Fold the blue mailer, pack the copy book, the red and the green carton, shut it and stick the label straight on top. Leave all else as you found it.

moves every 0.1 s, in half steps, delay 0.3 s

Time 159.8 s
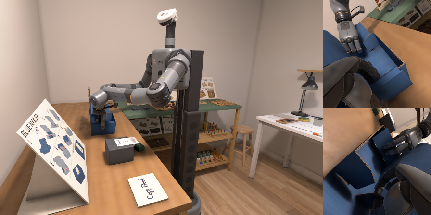C515 R388602556460590484529496404000t518536607i524550608m506545564r486543556e462555646 L414600508500600500533500406047t517477624i527414625m506412625r487460566e497536444

Lt500497500
Lt500497500
hold
Lt500498500
Lt500497500
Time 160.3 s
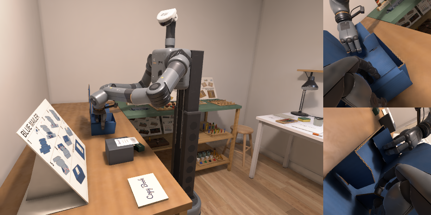C515 R388602556460590484529496404000t518536607i524550608m506545564r486543556e462555646 L414600508500600500533500406043t517472624i527414625m506412625r487460566e497536444

Lt500497500
Lt500497500
Lt500501499
Lt501491497i500506500m500505500r500500499
Lt502481493i499511500m500511499r500500497
Lt503474489i499515499m500514497
Lt503475490m500510498r500500497
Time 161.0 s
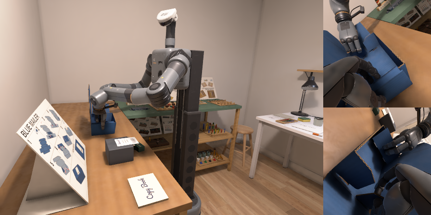C515 R388602556460590484529496404000t518536607i524550608m506545564r486543556e462555646 L414600508500600500533500406040t517469624i527414625m506412625r487460566e497536444

Lt503475490i499510498m500508498r500500497
Lt503476490m500506499r500500498
Lt502476490i500507499m500505499r500499498
Li500506499m500504500r500499498
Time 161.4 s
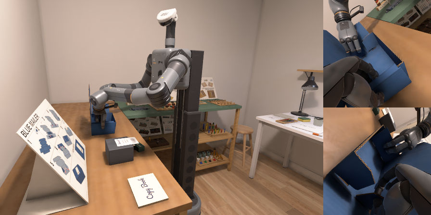C515 R388602556460590485529497404000t518536608i524550608m506545564r486543556e462555646 L414600508500600500533500406018t517461621i526426624m506426622r487459562e497536444

Rt503515494i499483485 Lt502477490i500506499m500504500r500499498
Lr500500498
Lt502479491r500500499
L496502503t501490496i500501500m500500499
